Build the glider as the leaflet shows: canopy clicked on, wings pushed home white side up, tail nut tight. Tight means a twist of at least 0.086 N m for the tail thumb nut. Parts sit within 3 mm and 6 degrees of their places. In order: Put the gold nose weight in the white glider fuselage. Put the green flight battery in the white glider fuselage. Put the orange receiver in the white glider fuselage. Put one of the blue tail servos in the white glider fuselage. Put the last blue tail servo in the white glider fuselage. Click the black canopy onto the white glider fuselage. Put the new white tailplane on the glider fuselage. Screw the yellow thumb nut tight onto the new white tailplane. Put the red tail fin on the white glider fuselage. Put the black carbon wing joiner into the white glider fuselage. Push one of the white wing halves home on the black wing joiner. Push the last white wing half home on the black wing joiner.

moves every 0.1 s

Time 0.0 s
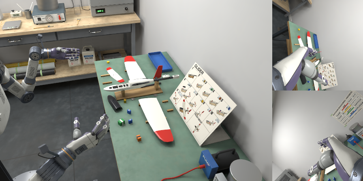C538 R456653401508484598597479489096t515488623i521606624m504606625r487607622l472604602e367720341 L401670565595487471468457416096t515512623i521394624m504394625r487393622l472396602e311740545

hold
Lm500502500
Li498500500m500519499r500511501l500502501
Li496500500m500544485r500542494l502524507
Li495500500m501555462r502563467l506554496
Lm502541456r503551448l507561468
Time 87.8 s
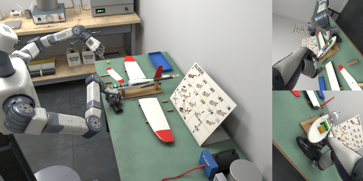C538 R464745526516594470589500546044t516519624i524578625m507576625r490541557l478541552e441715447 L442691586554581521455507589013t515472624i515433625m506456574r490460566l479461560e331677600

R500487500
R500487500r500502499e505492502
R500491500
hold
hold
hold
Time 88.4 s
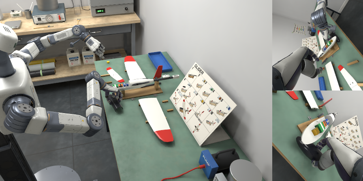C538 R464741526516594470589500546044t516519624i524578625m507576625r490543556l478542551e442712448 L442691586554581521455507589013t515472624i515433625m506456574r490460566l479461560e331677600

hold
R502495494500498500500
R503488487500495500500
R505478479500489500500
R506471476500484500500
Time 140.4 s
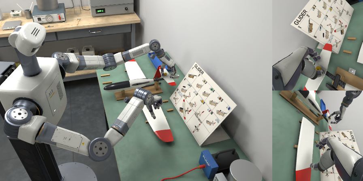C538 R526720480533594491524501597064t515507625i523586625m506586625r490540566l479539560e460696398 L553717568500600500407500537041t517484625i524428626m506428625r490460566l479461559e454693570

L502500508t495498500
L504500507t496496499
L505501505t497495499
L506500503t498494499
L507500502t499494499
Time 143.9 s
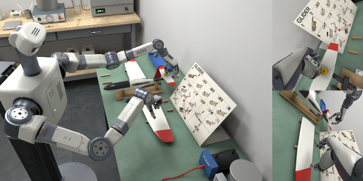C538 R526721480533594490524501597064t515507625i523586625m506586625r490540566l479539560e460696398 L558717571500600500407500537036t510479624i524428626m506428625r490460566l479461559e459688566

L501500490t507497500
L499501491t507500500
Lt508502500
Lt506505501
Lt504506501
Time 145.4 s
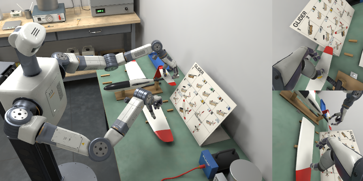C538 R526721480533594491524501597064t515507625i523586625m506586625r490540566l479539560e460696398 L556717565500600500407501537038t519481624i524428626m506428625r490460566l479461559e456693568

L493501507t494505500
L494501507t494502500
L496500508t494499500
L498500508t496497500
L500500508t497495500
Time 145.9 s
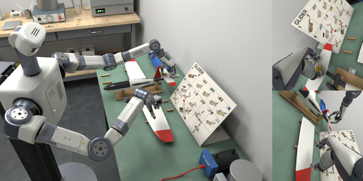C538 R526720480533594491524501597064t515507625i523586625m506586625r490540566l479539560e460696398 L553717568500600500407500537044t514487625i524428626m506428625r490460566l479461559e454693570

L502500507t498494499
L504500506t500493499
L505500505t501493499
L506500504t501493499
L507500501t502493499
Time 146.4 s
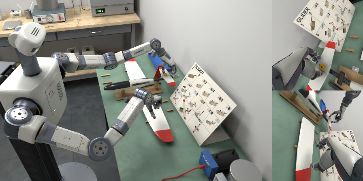C538 R526720480533594490524501597064t515507625i523586625m506586625r490540566l479539560e460696398 L554717571500600500407500537040t512482625i524428626m506428625r490460566l479461559e456691569

L508500499t502493499
L508500497t503493500
L507500495
L506500493t504494500
L505500491t506495500
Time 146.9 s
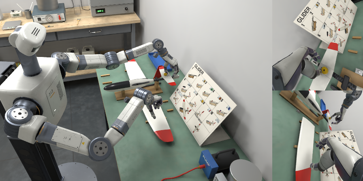C538 R526721480533594490524501597064t515507625i523586625m506586625r490540566l479539560e460696398 L558717570500600499407500537033t512476624i524428626m506428625r490460566l479461559e459688566

L502500491
L500500491t506499500
L497500492t506502500
L496500491t507503500
L494500491t509504500
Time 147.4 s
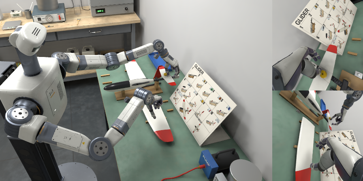C538 R527721480533594490524501597064t515507625i523586625m506586625r490540566l479539560e460696398 L558717568501600500407501537030t511473623i524428626m506428625r490460566l479461559e459690566

L492501492t510506501
L491501497t505508501
L491501501t502507501
L493501504t497503501
L494501505t495502501
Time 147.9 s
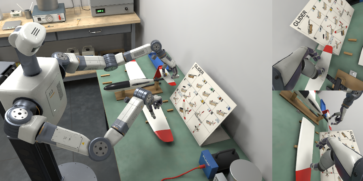C538 R526721480533594491524501597064t515507625i523586625m506586625r490540566l479539560e460696398 L555717566500600500407500537036t522479624i524428626m506428625r490460566l479461559e456693568

L495500505t493501500
L496500507t493502500
L498500509t492502500
L500500510t492501500
L503500509t492498499
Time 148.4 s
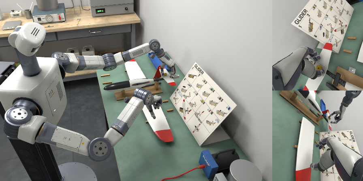C538 R526720480533594491524501597064t515507625i523586625m506586625r490540566l479539560e460696398 L552717569500600500407500537040t517483625i524428626m506428625r490460566l479461559e454693570

L505500507
L506500504t496495499
L507500503t498494499
L508500502t499494499
L508500500t501493499
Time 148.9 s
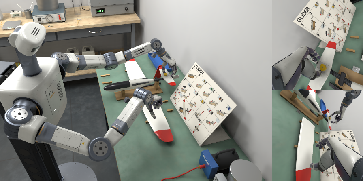C538 R526720480533594490524501597064t515507625i523586625m506586625r490540566l479539560e460696398 L555717571500600500407500537039t510482624i524428626m506428625r490460566l479461559e457690568

L507500497t503495500
L506500496t504496500
L506500494t505496500
L505500492t506495500
L503500490t507495500
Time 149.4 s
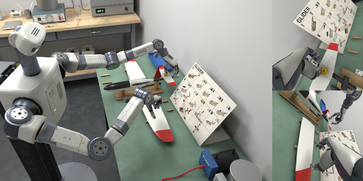C538 R526720480533594490524501597064t515507625i523586625m506586625r490540566l479539560e460696398 L558717570500600500407500537037t510480624i524428626m506428625r490460566l479461559e459688566

L501500489t508494500
L499500488t510494500
L497500488t512494500
L495500488t515494500
L493500489t518495501
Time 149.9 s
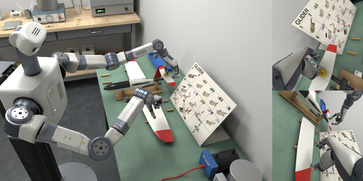C538 R527721481533594490524501597064t515507625i523586625m506586625r490540566l479539560e460696398 L558717568501600500407500537034t504477623i524428626m506428625r490460566l479461559e458690566

L492500490t521497501
L490501490t523499501
L490501491t525501501
L490500493t526505502
L490500494t527508502
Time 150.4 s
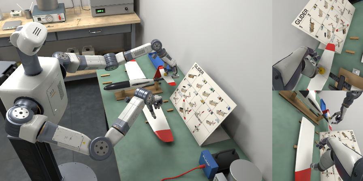C538 R527721481533594490524502597064t515507625i523586625m506586625r490540566l479539560e460696398 L556717569501600500407501538025t504468622i524428626m506428625r490460566l479461559e456692569

L490500495t527511502
L489500498t528515502
L488500500t525513503i499503500m500502500
L486499500t512509504i499502500m500501500
L483499499500498501500t508504503i499505499m500504499r500500498l500500498
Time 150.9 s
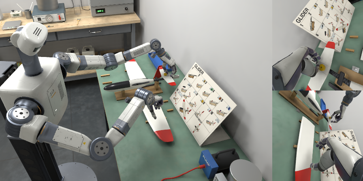C538 R527721480533594490524501597064t515507625i523586625m506586625r490540566l479539560e460696398 L554717571501600500407501537014t509459619i524430626m506429625r490460566l479461559e454693570

L484499498500484501500t506517505i500502500m500503500r500500501l501500500e486516507
L488499498500463501500t506524507r500500501e486522503
L492501497499449501500t512531508r500500501l500500501
L497506496499445501500t511528506
L502504499500443500500t506510501
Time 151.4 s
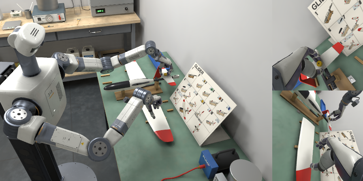C538 R526720480533594491524501597064t515507625i523586625m506586625r490540566l479539560e460697398 L549717571500600499404500474035t517481625i523432626m506432625r490460566l478461559e450701570

L502502500500443500500t499494499i500502500m500501500
L500499500501443500500t497487499i500501500m500504500
L499499500501443501500t497490499m500504500
L499499499501457500500t499493499m500504500
L500500499501480500500t500495500m500505500
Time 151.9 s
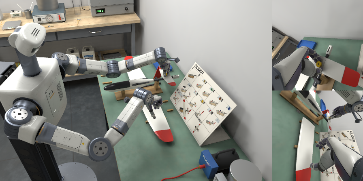C538 R526720480533594490524501597064t515507625i523586625m506586625r490540566l479539560e460697398 L550717570501600499466500406023t515473624i524433626m506436625r490460566l478461560e463698554

Lt500496500
Lt500496500m500499500
Lt500495498i500503499m500502499
Lt501485495i499509498m500508497r500499498l501500498
L500500501500514500500t502477491i499512496m500513495r500500497
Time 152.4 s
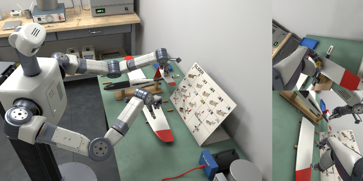C538 R526721480533594491524501597064t515507625i523586625m506586625r490540566l479539560e460697398 L550717570500600500470500405016t516468624i523436625m506437625r490460566l478461559e463697553

L500500501500536500500t501483494i499507498m500510496r500500497l501500497
L500500501500551500500t500481493i499506498m499511495r500500497
L500500501500556500500t498479492i499507498r500500497l501500498e472506535
L500499501500542499500t496476491i499510497m500511495r500500497l501500498
L501499501500520499500t493476491r500500497l500500498
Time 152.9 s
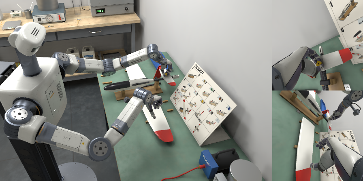C538 R526720480533594491524501597064t515507625i523586625m506586625r490540566l479539560e460696398 L549717571500600500412500452011t524466623i523438624m505441624r490460561l479461555e452701567

L501499500t490477491l500500498
Lr500499497l500500498
hold
L501499500499515500500t488478490l500499498
L501500500500537500500
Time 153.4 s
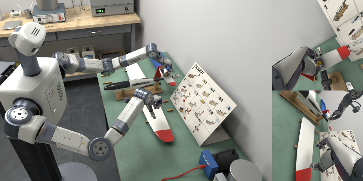C538 R526721480533594491524501597064t515507625i523586625m506586625r490540566l479539560e460696398 L549717571500600500407500463011t524465623i524439624m506441624r490459557l479460552e451701569

L501500500500551500500t487477490r499499499
L501499500500555499500
L502499499499553499500t485477490r500499499l500499499
R501501499 L502500497499549500500i498512496m500507497r500499499
L501499497500543500500
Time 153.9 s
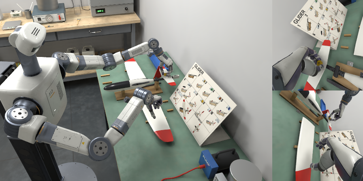C538 R526720480533594490524501597064t515507625i523586625m506586625r490540566l479539560e460696398 L549717572500600500410500544011t522466623i524437625m506443624r490458556l478459551e455692570

L501499496500528499500
Lt485477489i499513495m501505497r500499500
hold
hold
L500499496t493483494i499510497m500503498
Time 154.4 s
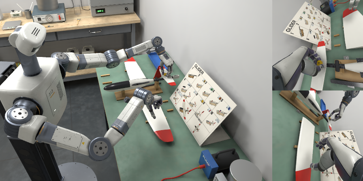C538 R526721480533594490524501597064t515507625i523586625m506586625r490540566l479539560e460696398 L550717572501600500428500570010t523466623i524437624m505444624r490457556l478459551e459686568

L500499496500498501500t495494498i499503499m500501499
L500499496500483501500t500501500i500499500m500499500
L499499496500466500500t499503500i500496500m500496500
L499499497500454500500t499504500i500494501m500494501e477532510
L499499497499449500500i500496500
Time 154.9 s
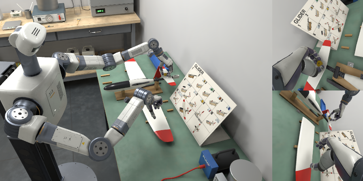C538 R526721480533594490524501597064t515507625i523586625m506586625r490540566l479539560e460697398 L549717571500600500406500534018t523470624i524433625m505441624r490457556l478459551e452696571

L500500497499446500500t492501501i500503501m501497502r500503510l501502509
L501501499500444500500t492501501i500504500m501498501
L501500500501456499500t494501501
L500499500501477499500i500505500
L500500500
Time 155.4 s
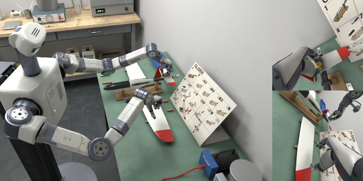C538 R526721480533594491524501597064t515507625i523586625m506586625r490540566l479539560e460697398 L550717571501600500410501457021t516472625i524436625m506437625r490460566l479461560e451702568

Li500505500
Li500505500
Li500505500
L500500500500512501500t500492498i499503499m500503499
L499500500500534501500t501484495i498506497m500507497r500500497l500500498
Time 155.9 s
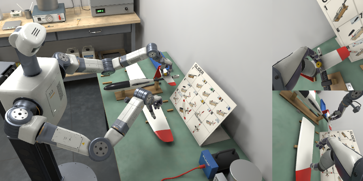C538 R526721480533594491524501597064t515507625i523586625m506586625r490540566l479539560e460697398 L550717571500600500407500463017t516471625i524442626m506437625r490460566l479461560e451701569

L499500501500549500500t501481494i498507496m500508497
L499500502500554499500t500481494i498510496m500507497r500500497l501500497
L500499501499552499500t497479493i498513495m500508497r500500497
L501499501499549499500t494478491i497514494m500509496r500500497l501499498
L501499500500545500500t491477491i497516494r500500497l500500498
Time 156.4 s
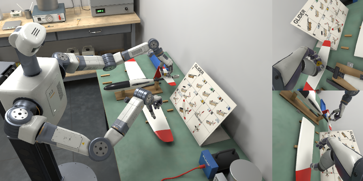C538 R526721480533594490524501597064t515507625i523586625m506586625r490540566l479539560e460697398 L550718571500600500413500550011t524467624i524439625m505443623r490460561l479460556e454693570

L500499499500530499500t490477490m500506497r500500497l500500498
L499498498t487477491i498518493l500500498
Lt485477490m501504498r500499497l500499498
hold
Lt485477490i497515494l500499498
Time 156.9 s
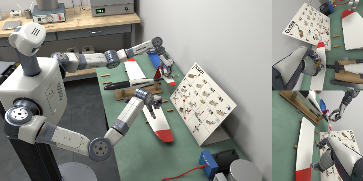C538 R526721480533594490524501597064t515507625i523586625m506586625r490540566l479539560e460697398 L549717570500600500429500570010t524466624i524441625m506442624r490460558l479460553e459687567

Li497511495m500508496r499499499
Lt495488496i499506498m500505498r500499500
Lt500499500i501501500m500501500r500500501l500500501
Lt500502500i501498500m500498500
Lt499504500i500496500m500496500r500501500
Lt497508500i500491500m500491500r500501501l500500501
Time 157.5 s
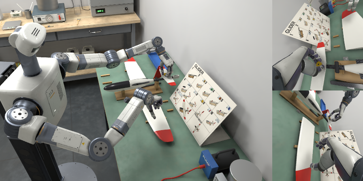C538 R526721480533594491524501597064t515507625i523586625m506586625r490540566l479539560e460697398 L550717570500600500429501571015t524469624i525440625m506439624r490459558l478459553e459686567

Lt493509500i500489500m500491501r500500502l501501504
Lt493506500i499493500m500494501r500499505l500501503
Lt495502500r500499504l500500503
Lr500500504l500500502
Lt499499500
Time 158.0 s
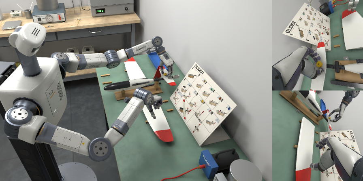C538 R526721480533594491524501597064t515507625i523586625m506586625r490540566l479539560e460697398 L550717571501600500429501571031t516477624i524430625m506430625r490459563l478460557e459686567

Lr500500502l500500502
Lr500500502
L500497500l500500501
L500489500l501501501
L496481501502502498500t499496500i500503500m500504500
L487476504505505494500
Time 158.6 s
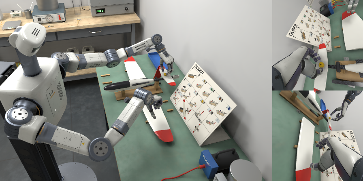C538 R527721480533594491524501597064t515507625i523586625m506586625r490540566l479539560e460697398 L549711571503600502431501572027t515474624i524432625m506432625r490459566l479461559e459685568

L479481507508507491500i500503500m500505500
L475491510509508488500t500500501m501500500
L475502510509509487500t501496499m500502499
L476509511509510486500t500498500i500502500m500501500
L478513512509510485500t500495499m500503500
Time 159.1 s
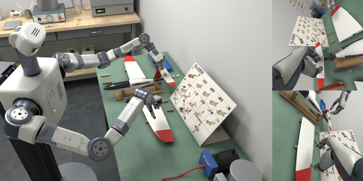C538 R526721480533594491524501597064t515507625i523586625m506586625r490540566l479539560e460697398 L538709576525596515442502581020t515470624i524434625m506435625r490459566l479461559e442696581

L480516513508510485500t500501501m500500501
L481518515507510485500t500495499i499502500m500502499
L484520516507510485500t500502500i500500501m500499500
L487523518507510485500t500502500e468520503
L490527520506510485500t500503501
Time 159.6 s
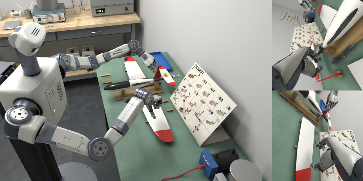C538 R526721480533594491524501597064t515507625i523586625m506586625r490540566l479539560e460697398 L529720586557580521461504592019t515470624i524435626m506436625r490459566l479461559e422706587

L494531523505509484500
L499533526505509484500
L502531524504508486500
L504524518503506490500
L504516511502503494500
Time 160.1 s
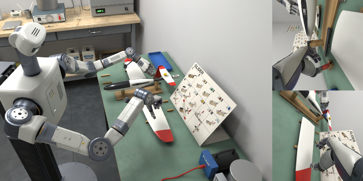C538 R526721480533594491524501597064t515507625i523586625m506586625r490540566l479539560e460697398 L530733596576563517474506596020t515471624i524435626m506436625r490459566l479461559e416716582

L503506505
L501501501
L500499500501500500500
hold
hold
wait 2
